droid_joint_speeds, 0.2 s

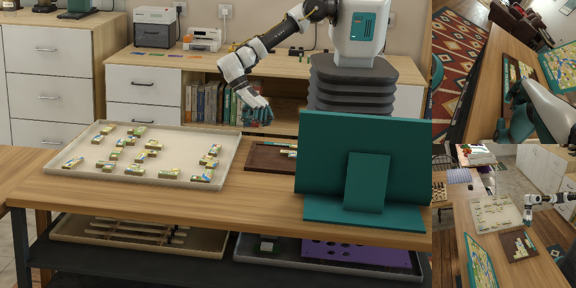R joints 18 53 96 84 -85 -53, 457 -399 54, 1 0 -100, 48 88 0, 23, tips 16 21 107, 17 73 108, 6 43 74, -10 40 66, -21 39 59. Torso joints 282. Base. Camera 2394 -490 708, -94 -2 -35, -3 100 3

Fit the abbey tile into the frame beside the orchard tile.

[0.06, 0.14, -0.21, 0.34, -0.50, -0.87, 0.76, 0.000, 0.000, 0.000, 0.000, 0.000, 0.000, 0.000, 0.000, 0.000, 0.000, 0.000, 0.000, 0.000, 0.000, 0.000, 0.000, 0.000, 0.000, 0.00]
